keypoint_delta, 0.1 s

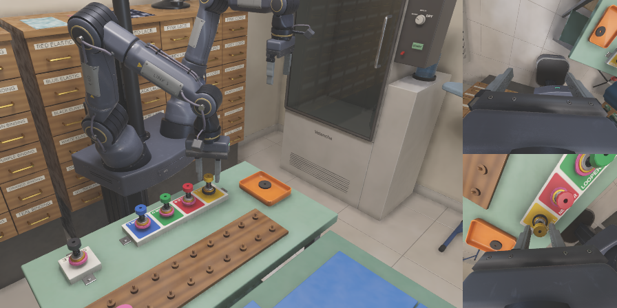R -55 549 814, 0 100 0, -99 0 13, 37. L 161 364 1142, 0 100 0, -54 0 -84, 110. Base. Camera 624, 1 50 86, 100 -1 0

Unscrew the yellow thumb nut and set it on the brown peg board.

R500501500489499474509499525 L500500500500500500500500500 B500500500
